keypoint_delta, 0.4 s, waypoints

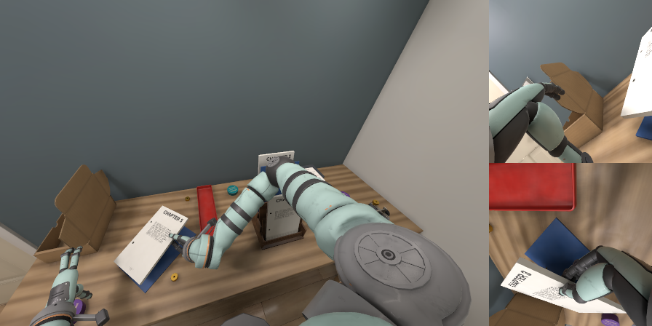R -216 551 285, -86 4 50, -2 99 -11, 2, tips 10 32 104, 20 43 105, 6 48 103. L -423 544 176, -33 77 55, 39 64 -66, 81, tips 13 25 95, 18 -104 95, 3 -104 96. Base. Camera 644, 3 61 79, 100 -5 0

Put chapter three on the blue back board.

R498508499504510507502500503t516538476i494477486m497483490 L500500500500500500501500500t500500500i500500501m500500500 B500500500
